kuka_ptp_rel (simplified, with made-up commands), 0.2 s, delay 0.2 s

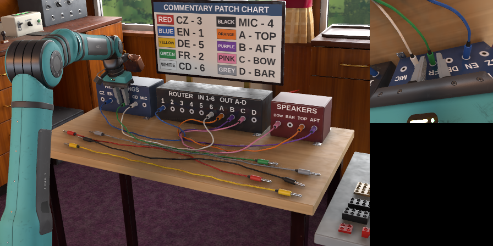R joints -35 19 85 -5 64 20, 750 459 65, 22 6 -97, -29 96 0, 24. Camera -293 -977 648, 64 68 -36, 71 -70 -5

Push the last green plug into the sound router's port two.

PTP_REL {A1 2.64, A2 -2.43, A3 2.53, A4 -0.47, A5 0.19, A6 3.73}
